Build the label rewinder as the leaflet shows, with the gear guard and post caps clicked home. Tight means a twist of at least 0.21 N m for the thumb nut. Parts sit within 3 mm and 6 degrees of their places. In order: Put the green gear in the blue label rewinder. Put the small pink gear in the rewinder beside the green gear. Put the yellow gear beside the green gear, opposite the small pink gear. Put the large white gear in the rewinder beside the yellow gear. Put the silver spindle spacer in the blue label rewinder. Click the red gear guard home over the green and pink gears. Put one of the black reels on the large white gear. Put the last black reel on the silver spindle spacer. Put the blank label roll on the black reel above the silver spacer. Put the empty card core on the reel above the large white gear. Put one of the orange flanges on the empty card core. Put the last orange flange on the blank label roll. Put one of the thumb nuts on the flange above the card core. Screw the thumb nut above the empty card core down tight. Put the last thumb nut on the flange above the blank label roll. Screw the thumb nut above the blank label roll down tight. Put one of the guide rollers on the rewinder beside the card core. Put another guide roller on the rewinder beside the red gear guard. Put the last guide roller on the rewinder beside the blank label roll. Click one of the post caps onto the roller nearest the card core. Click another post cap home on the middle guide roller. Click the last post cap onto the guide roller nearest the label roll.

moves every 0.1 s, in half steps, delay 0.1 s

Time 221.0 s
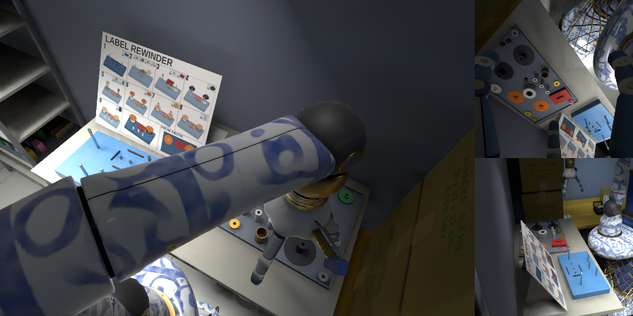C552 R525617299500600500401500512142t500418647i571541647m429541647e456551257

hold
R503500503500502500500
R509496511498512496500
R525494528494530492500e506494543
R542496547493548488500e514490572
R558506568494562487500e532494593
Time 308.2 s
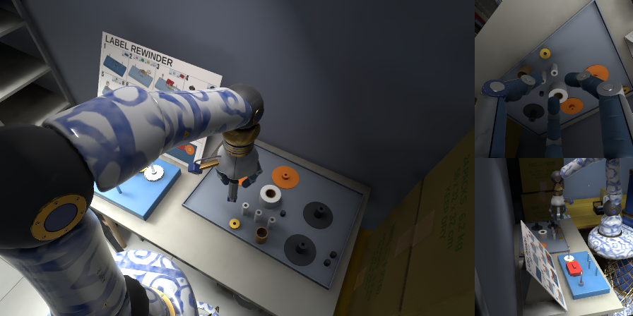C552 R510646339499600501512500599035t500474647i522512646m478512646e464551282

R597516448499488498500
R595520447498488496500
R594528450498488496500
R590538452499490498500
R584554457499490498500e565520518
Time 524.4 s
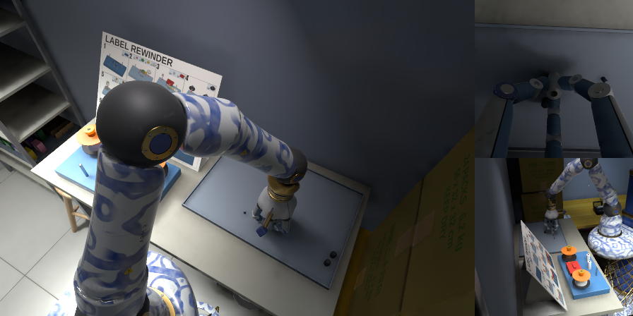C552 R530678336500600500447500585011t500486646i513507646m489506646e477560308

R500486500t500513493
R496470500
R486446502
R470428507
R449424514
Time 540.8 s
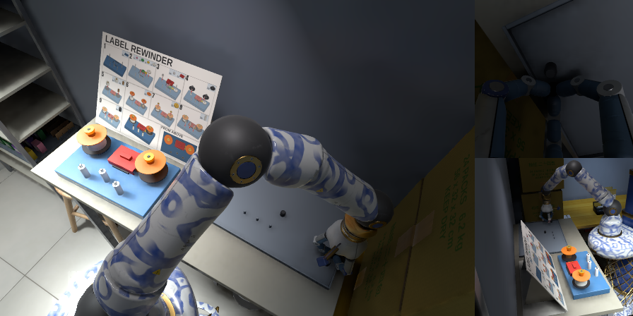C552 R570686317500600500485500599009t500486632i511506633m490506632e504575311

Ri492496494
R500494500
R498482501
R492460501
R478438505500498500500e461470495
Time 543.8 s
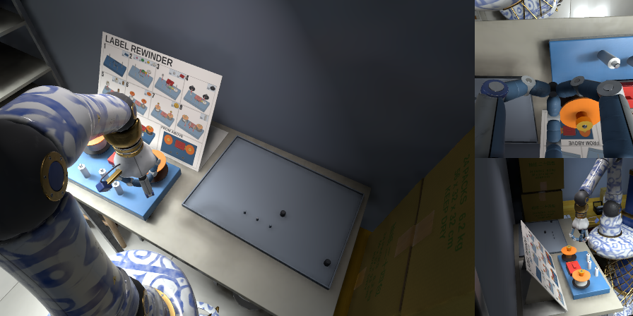C552 R443659350501600500448501586009t500486632i510506633m490506632e454551285

R416508524
R437510517502496504500
R463514510
R483512505501498502500
R493506503i490494492m510493492
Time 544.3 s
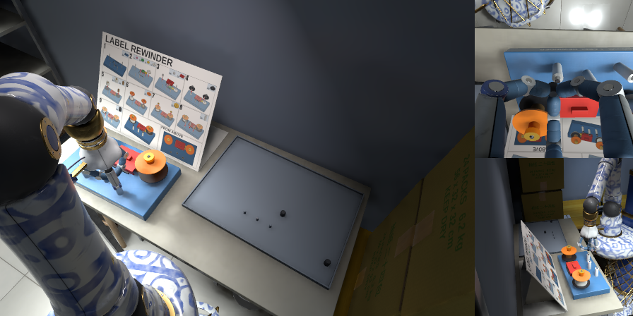C552 R427662354500600500445500584009t500486632i510506633m490506632e450552292

hold
hold
hold
R501500502t500510494i486492488m514491488
R500502504t500512493i484491486m516490486
R500506504i484491485
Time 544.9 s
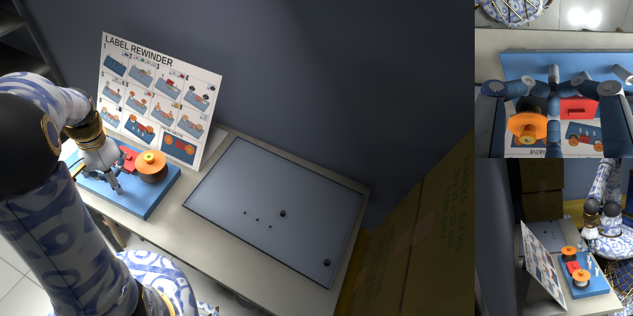C552 R426663355500600500445500584009t500486632i510506632m490506632e449553293

R499508503
R500510500i484490485
R500510500
R500508500
R500508500
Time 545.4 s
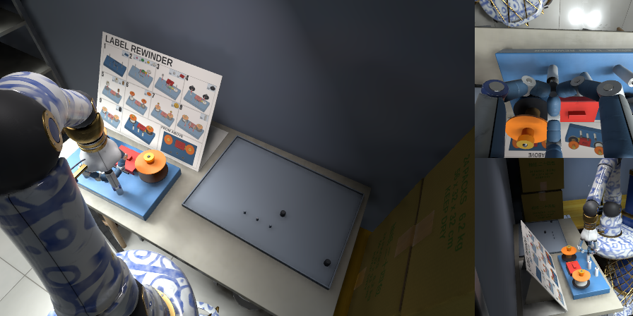C552 R426665355500600500445500584009t500487632i510506633m490506632e449553295

R500510500
R500510500
R500508500
hold
hold
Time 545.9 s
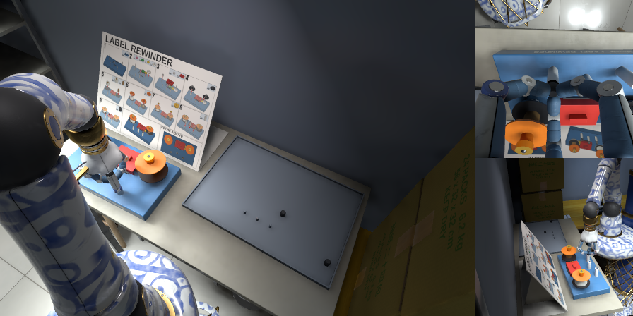C552 R426667355500600500445500584009t500486632i510506632m490506632e448553296

R500508500
R500510500
R498512501
R498514501
hold
Rt500512492m517491486
R500510500
R500506500
R500502500
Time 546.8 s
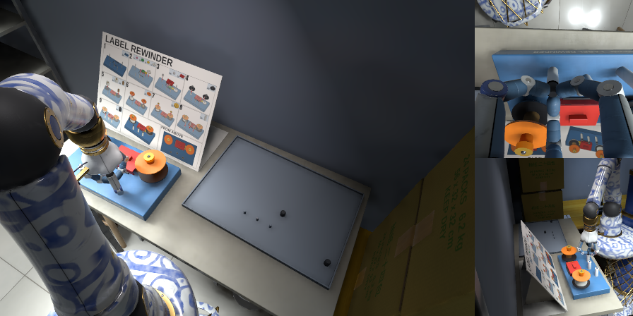C552 R426667355500600501445500584009t500486632i511506632m490505632e448553296

R500500500
R500498500
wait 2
Rt500506496i491495493m509495493
Rt500500499i499500500m501500500
Rt500499500i501500500m499500500
Rt500498500i502501500m498501500
Rt500498500i502501500
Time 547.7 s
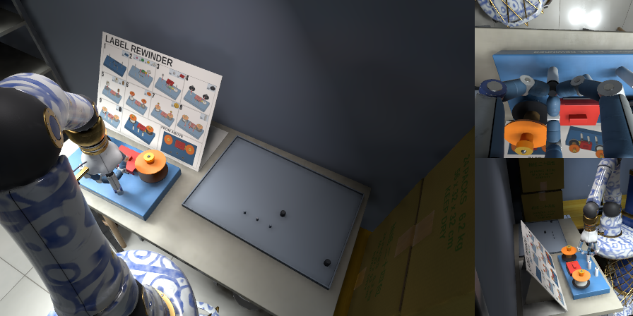C552 R426667355500600500445500584011t500484632i511506633m489506632e448553296

Rt500497500i503502500m497502500
Rt500496500i503502500m497502500
Rt500498500i504502500m496503500
Ri503502500
hold
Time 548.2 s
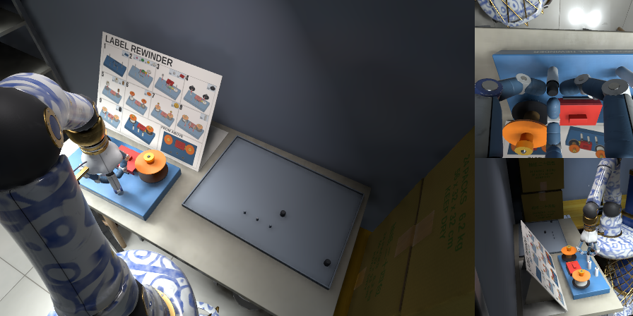C552 R426667355500600500445500584021t500481632i516509633m485508632e448553296

R502494499t500500501
R504482498
R521474493t500498500i502501500m498502500
R549470483t500498500
R576474475i502501500
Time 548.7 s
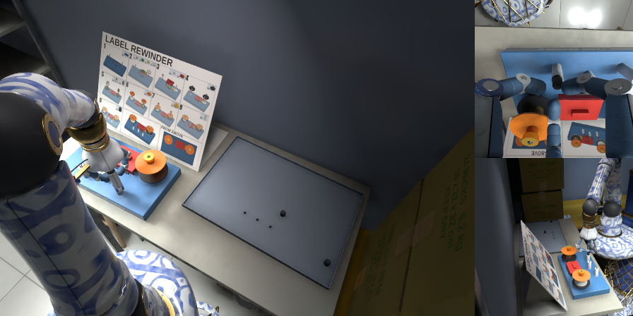C552 R431662354500600500445500584025t500479632i518510633m483510632e451552290

R595482472i501501500
R603492470
R608496472
R610498476497502499500
R610500478
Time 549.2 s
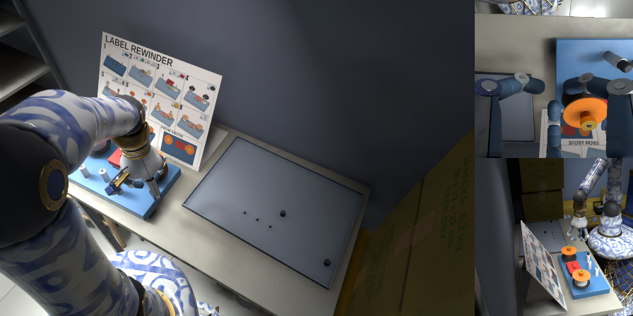C552 R458660347499600500445499584027t500479633i519511633m482511632e457550280

R609500480
R610500482
R613500488
R614502491
R613504494500502496500
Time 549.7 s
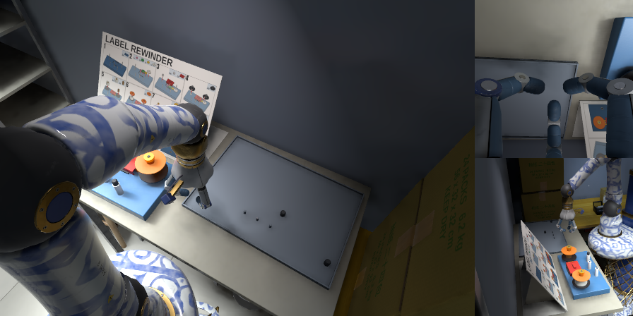C552 R487660343498600500446499584027t500479633i519511633m482511632e460551282

R611506495
R613508498
R613512503
R612518506e533522575
R610526506
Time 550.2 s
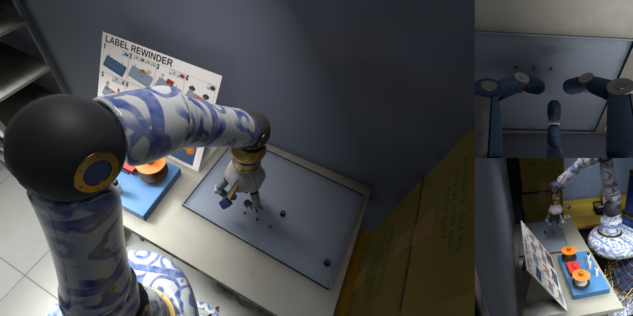C552 R516663343499600500447499585027t500479633i519511633m482511632e467554297

R605536511
R599550511
R581558510501502497500
R556564508
R533556505
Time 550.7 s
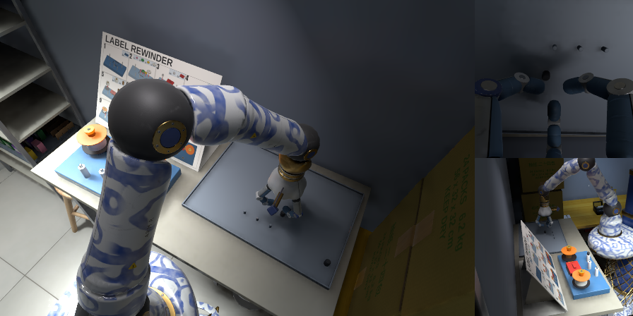C552 R538675345499600500447500585027t500479633i519511633m482511632e481564314

R515542504
R505524502
hold
hold
R498500501
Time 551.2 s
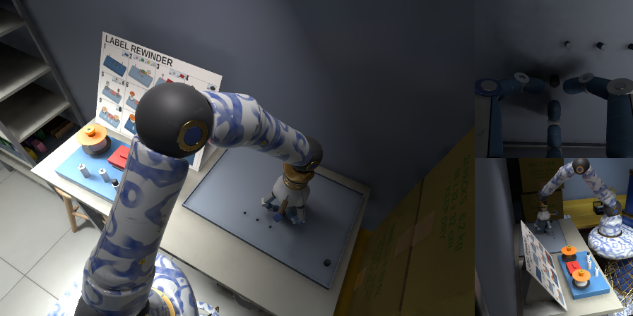C552 R540681345500600500447500585027t500479633i519511633m482511632e484567316

hold
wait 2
R499502498
R498506495
R498508495
R497510499
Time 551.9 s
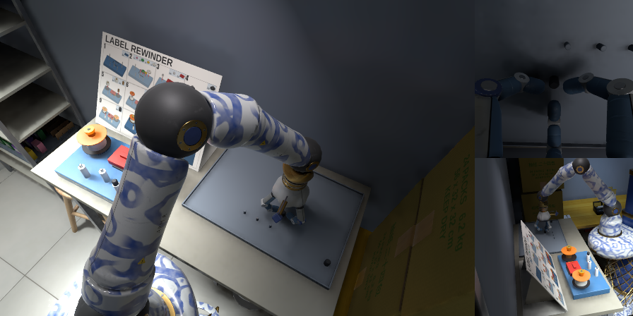C552 R539682345500600500447500585027t500479633i519511633m482511632e484567316

R498510501
R500512500t500503500i498499500m502499500
R500512500t500505500i496497500m504497500
R500510500t500505500
Rt500504500i496497500m504497500
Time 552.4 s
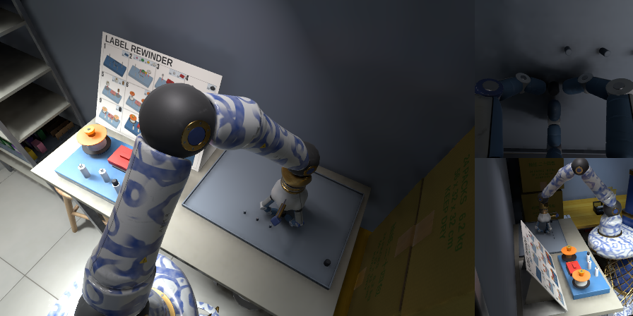C552 R539685345500600500447500585021t500482633i517509633m484509632e485568317

Rt500504500i495498500m504498500
Rt500504500i495498500m504498500
Rt500504500i495498500m504498500
Rt500500499i499499500m500499500
Rt500502498i496497497m504497497
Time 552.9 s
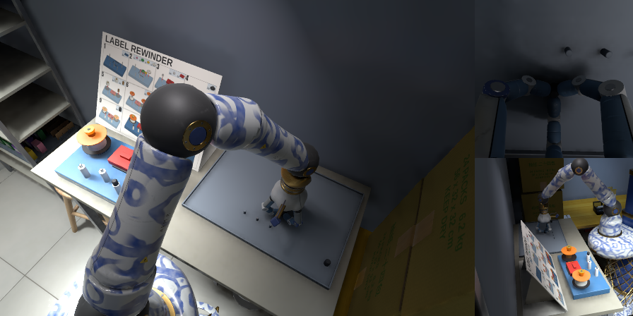C552 R539685345500600500447500585011t500487633i512507634m488507633e485568317

Rt500505496i492495493m508495494
Rt500507495i489494491m511494492
Rt500504497i494497495m506497495
Rt500502499i496499498m504498498
R500498500
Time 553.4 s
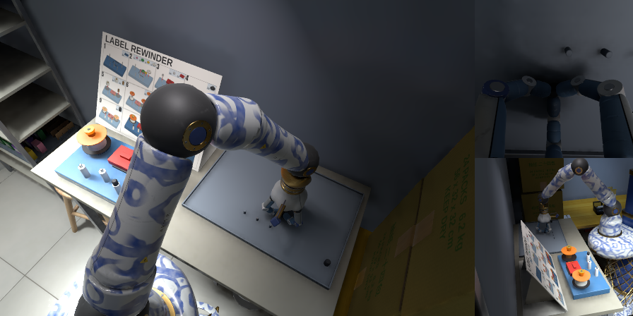C552 R539686345500600500447500585010t500487632i511506632m489506632e485568317

R500488500
R498472501
R486446504i496498497m504498497
R472424506t500503498i495497496m505498496
R449418507
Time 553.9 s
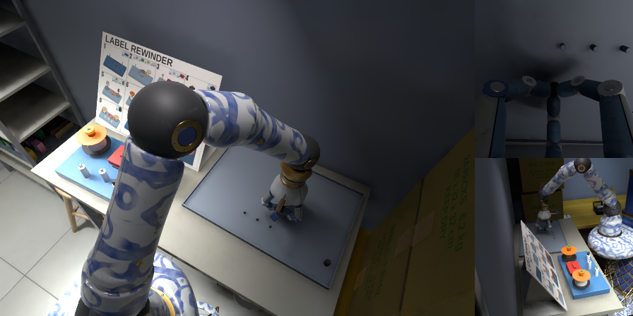C552 R536675346500600501447500585009t500487632i511506632m489506632e480563312

R428426510t500504498i494497496m506497496
R408440514t500504497i493497495m507497495
R401452517t500505497i492496495m507496495
R394464518i492496494m508496494
R392474519499498503500t500506496i491495493m509495493
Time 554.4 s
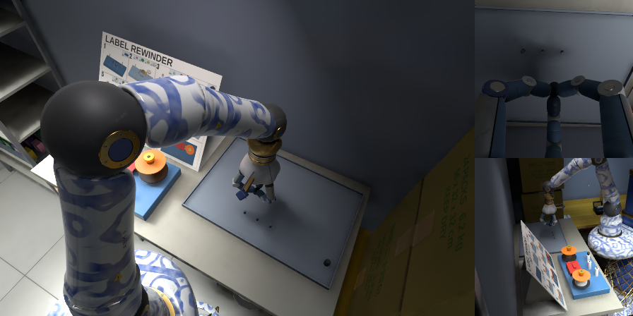C552 R513660349501600501447500585009t500487632i511506632m489506632e466554298

R390482518
R388486519
R388490519
R388494519
R388498519
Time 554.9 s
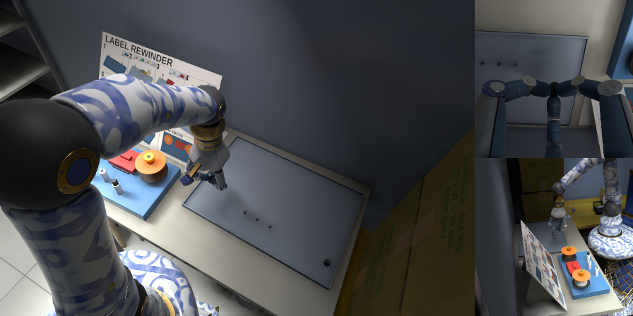C552 R484656354501600500446500584009t500487632i511506632m489506632e459551289

R388500519
R388500519499498503500
R388500519
R386500519
R386500519
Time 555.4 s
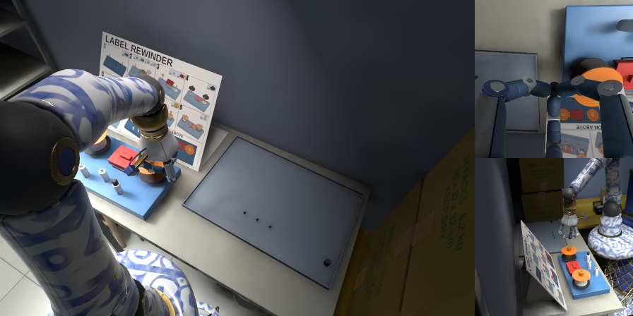C552 R455656358501600500446501584009t500487632i511506632m489506632e455551289

R388500519
R388500519
R388504519501498502500
R392510519e462512532
R407518517e460514533
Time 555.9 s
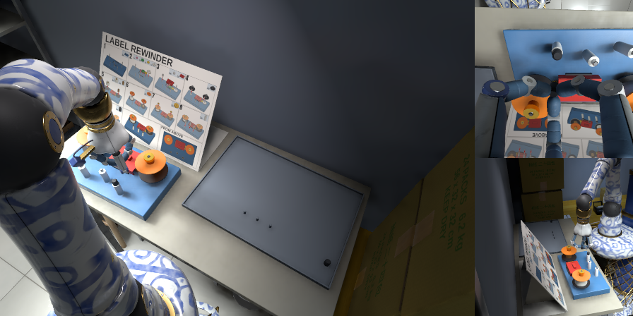C552 R426657363501600500445501584009t500487632i511506632m489506632e447553296

R424524511
R455524507
R479522503
R494514501
R498504501
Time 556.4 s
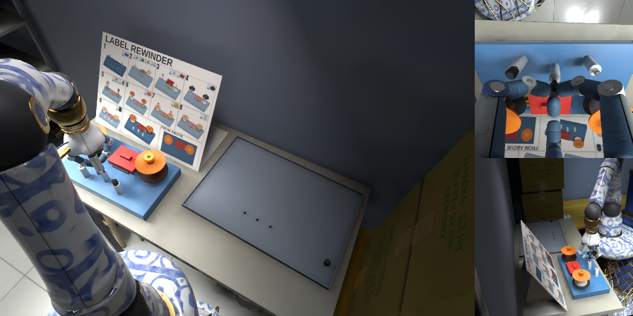C552 R415663365500600500445500584009t500487632i511506632m489506632e441556302

hold
hold
Rt500508494i488494491m511493490
R500502500t500511492i485492487m515491486
R500504500i484492487
R500508500m516491486
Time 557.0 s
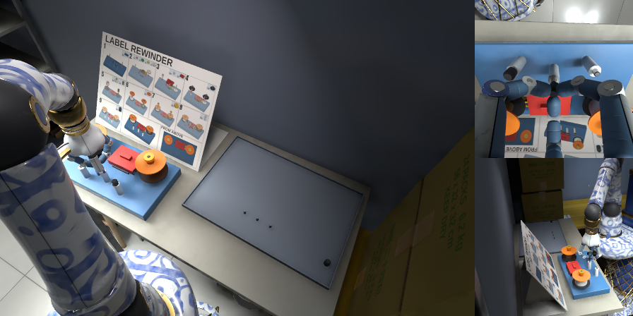C552 R415663365500600500445500584009t500487632i511506632m489506632e441556302

R502508499
R502508499
R500508500
R500510500
R500512500
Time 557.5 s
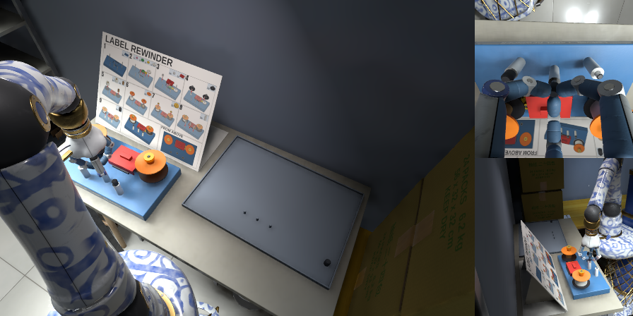C552 R415665365500600500445500584009t500487632i511506632m489507632e441556303

R500500500
hold
hold
hold
hold
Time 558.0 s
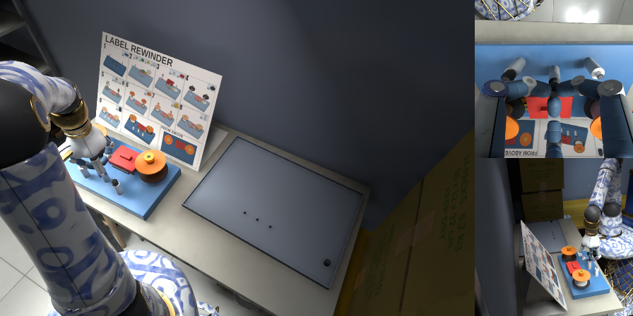C552 R415665365500600500445500584009t500487632i511506632m489507632e441556303

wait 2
R499500503
hold
R499502503
R497504503
R496504502
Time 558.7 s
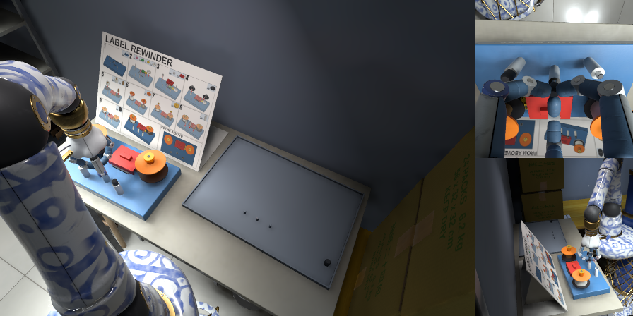C552 R415665365500600500445500584009t500487632i511506632m489506632e441557303

R496502500
R497502497
R498500496i483492486m515490486
hold
R501502497
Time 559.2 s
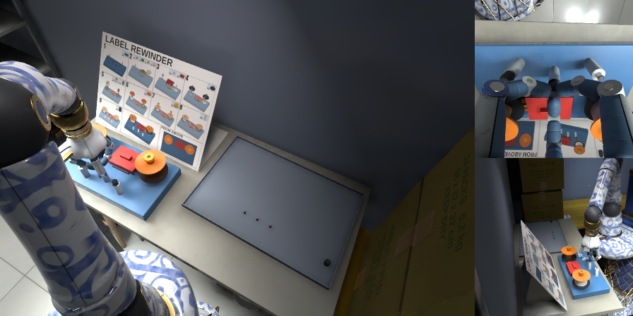C552 R415665365500600500445500584009t500487632i511506632m489506632e441557303

R502502499
R503502501
R502504504
hold
R498502501
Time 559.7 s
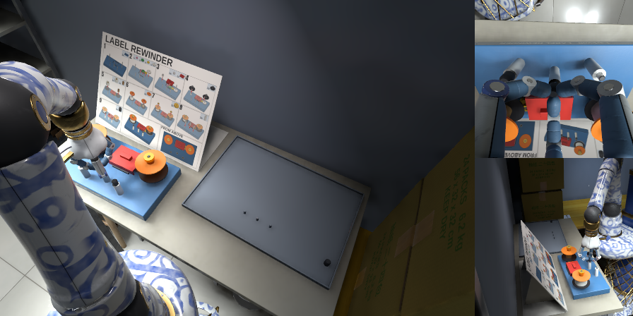C552 R415666365500600500445500584009t500487632i511506632m489506632e441557304

hold
hold
R500506500
R500510500
R500512500
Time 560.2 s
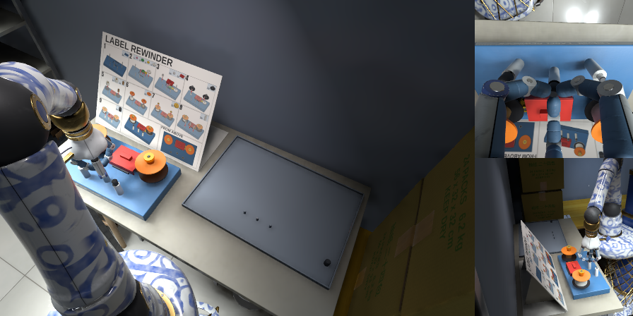C552 R415667365500600500445500584009t500487632i511506632m489506632e441557304

R500514500
R500514500
hold
R500510500i484491486m516491488
R500506500
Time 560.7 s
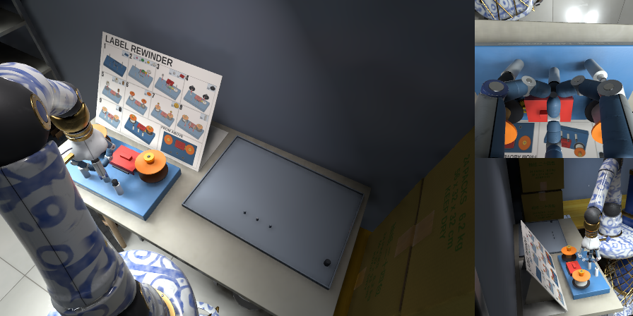C552 R415667365500600500445500584010t500487631i511506632m489506631e440557304

R500502500
R500500500
hold
R500500500
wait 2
Rt500506496i491495493m508495494
Rt500500499i499500500m501500500
Rt500499500i501500500m499500500
R500500500t500498500i502501500m498501500
Rt500497500i502501500
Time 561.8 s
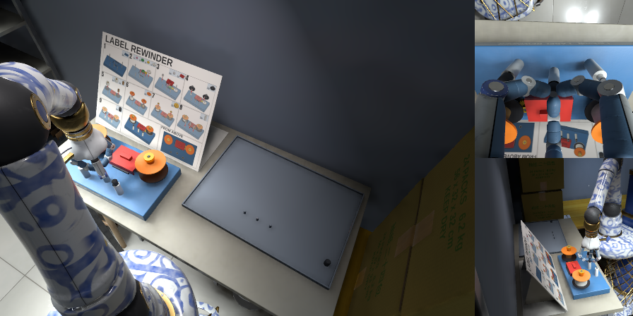C552 R415667365500600500445500584011t500486631i512506633m489506631e440557304

Rt500496500i503502500m497502500
Ri503502500m497502500
Ri503502500
Rt500499501i502502500m498501501
Rt500499501
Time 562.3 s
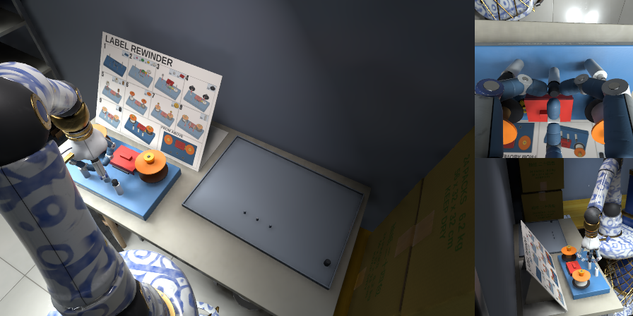C552 R415667365500600500445500584020t500482631i516508633m485508631e441557304

R500492500m499501501
R502480499
R518468492500502500500t500497500i502502500m497502500
R543458483500504500500
R569458474500506500500i502501500m498501500
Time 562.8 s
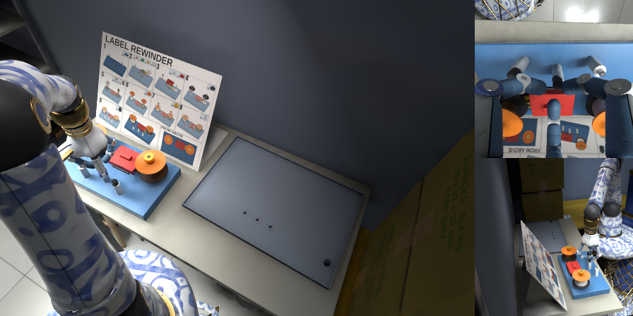C552 R419661363500600500446500584025t500479632i517510633m483510632e444555299

R589468470500508500500
R600482465498510501500
R604490463497510499500
R603496461499512498500
R603498461499512498500
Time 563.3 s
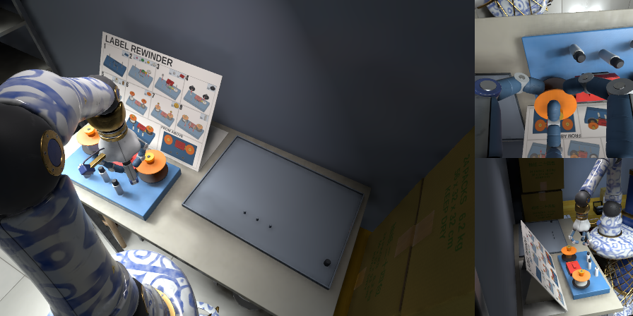C552 R444656354499600500454499589026t500479632i518511633m482510632e454551285

R605500460499512498500
R606500462499512498500
R606500462499512498500
R606500462497514499500
R606500462498514496500
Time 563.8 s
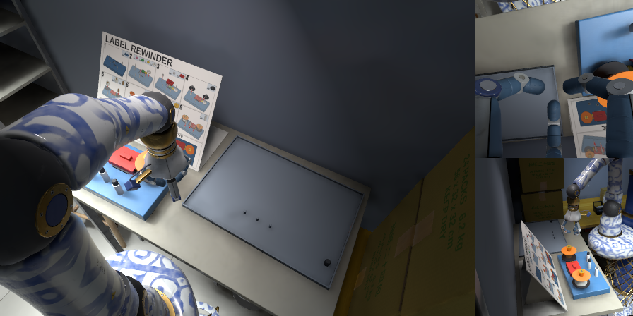C552 R472656344499600501464499593026t500479632i518511633m482510632e459550276

R605500460498512496500
R607500460499512498500
R608500461499514498500
R606500462498514496500
R606500462498514496500
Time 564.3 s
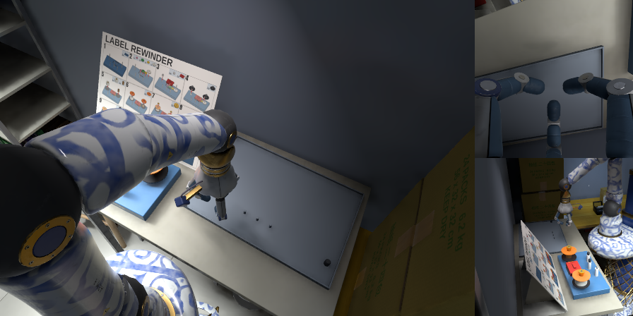C552 R499656334499600501476499597026t500479632i518511633m482510632e461550277

R606502462499514498500
R606504462499512498500
R606508462498512496500
R608510461498512496500
R608514461498512496500
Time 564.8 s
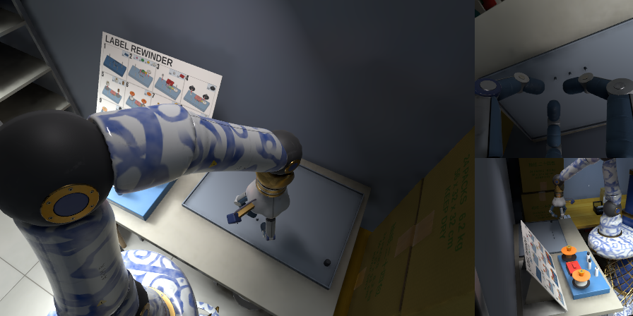C552 R526657324499600500487500599026t500479632i518511633m482510632e467552290

R606518462499512498500e549526572
R602524464499510498500e558534568
R600534465499510498500e568538560
R597544466498510496500
R588558468498508496500
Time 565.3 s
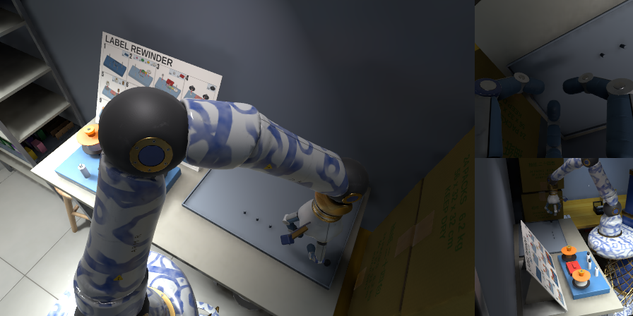C552 R553665315499600500497500600027t500478632i519511633m482510632e484561306

R570566476501506497500
R547570484
R526560491
R512542497
R504524500
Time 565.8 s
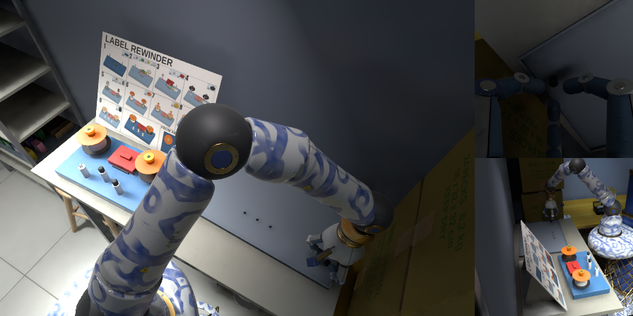C552 R564680311499600500500500600027t500478632i519511633m482510632e498571311

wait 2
R500500500
hold
R501502502
R503504503
R503506503
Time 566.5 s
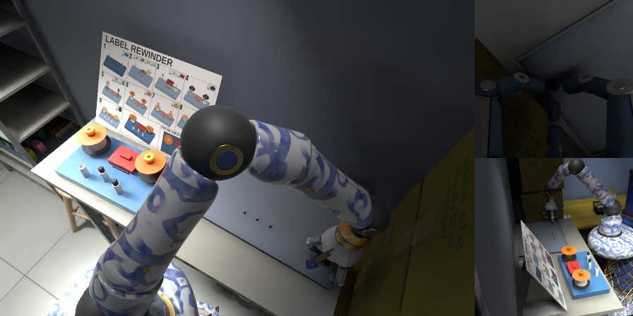C552 R564682311500600500500500600027t500478632i519511633m482510632e498572311

R503508501
R500510500
R500510500
R500510500t500506500i496498500m504498500
R500510500
